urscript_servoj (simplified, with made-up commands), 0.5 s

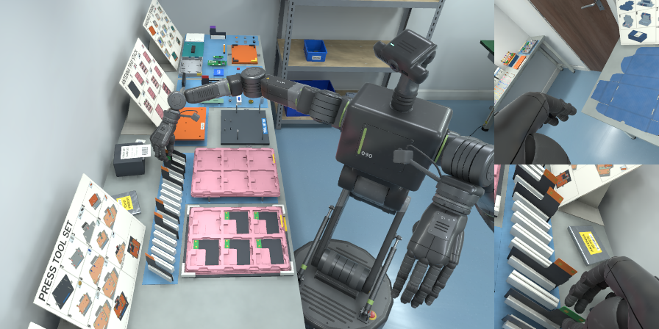R joints 120 106 -122 64 114 -56 -51, 282 -734 84, 0 0 -100, 100 2 0, 12, tips 15 33 124, 23 60 125, 7 60 125, -10 40 66, -22 39 59. L joints 110 18 -52 56 56 -104 28, 606 165 488, 0 0 -100, -100 0 0, 96, tips 15 12 123, 21 -106 124, 4 -106 125, -13 -107 122, -28 -104 102. Torso joints 290. Base. Camera 1109 106 1095, -64 -37 -67, -53 85 4
right: servoj([2.0937, 1.8575, -2.1207, 1.1249, 1.9813, -0.9769, -0.8980])
right: rq_move(223)
right: set_thumb([0.015, 0.033, 0.124])
right: set_index([0.023, 0.060, 0.125])
right: set_middle([0.007, 0.060, 0.125])
right: set_ring([-0.010, 0.040, 0.066])
right: set_little([-0.022, 0.039, 0.059])
left: servoj([1.9129, 0.3079, -0.9059, 0.9794, 0.9749, -1.8078, 0.4866])
left: rq_move(0)
left: set_thumb([0.015, 0.012, 0.123])
left: set_index([0.021, -0.106, 0.124])
left: set_middle([0.004, -0.106, 0.125])
left: set_ring([-0.013, -0.107, 0.122])
left: set_little([-0.028, -0.104, 0.102])
set_torso([0.290])
set_base([0.000, 0.000, 0.0000])

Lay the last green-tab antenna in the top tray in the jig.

right: servoj([2.0933, 1.8571, -2.1198, 1.1252, 1.9804, -0.9772, -0.8969])
right: rq_move(255)
right: set_thumb([0.015, 0.039, 0.124])
right: set_index([0.024, 0.051, 0.126])
right: set_middle([0.007, 0.052, 0.125])
right: set_little([-0.021, 0.039, 0.059])
set_base([0.000, 0.000, 0.0002])
